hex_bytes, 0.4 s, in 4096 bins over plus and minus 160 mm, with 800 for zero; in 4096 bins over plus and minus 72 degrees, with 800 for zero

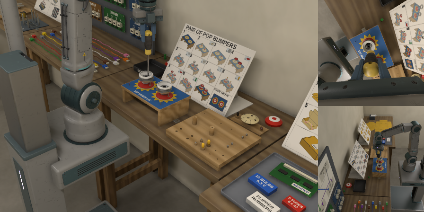R -38 554 1404, 1 100 -3, 94 0 35, 31. Base. Camera 821, 1 53 85, 100 -1 0

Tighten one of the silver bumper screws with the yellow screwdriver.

7E3801803838819D85CE0800800800
